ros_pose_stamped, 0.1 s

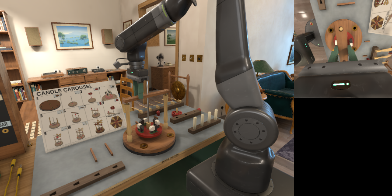R 471 126 1116, 0 -1 -100, 100 1 0, 29. Base. Camera -129 443 1319, 82 -49 -31, -53 -85 -4
pose: {position: {x: 0.4711, y: 0.1264, z: 1.1163}, orientation: {x: 0.704, y: 0.710, z: -0.002, w: 0.002}}
gripper: {position: 0.0289}
base: {forward: 0.0000, left: 0.0000, turn_left: 0.000}

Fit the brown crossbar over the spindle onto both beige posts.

pose: {position: {x: 0.4710, y: 0.1260, z: 1.1056}, orientation: {x: 0.704, y: 0.710, z: -0.003, w: 0.002}}
gripper: {position: 0.0004}
base: {forward: 0.0001, left: 0.0000, turn_left: 0.000}
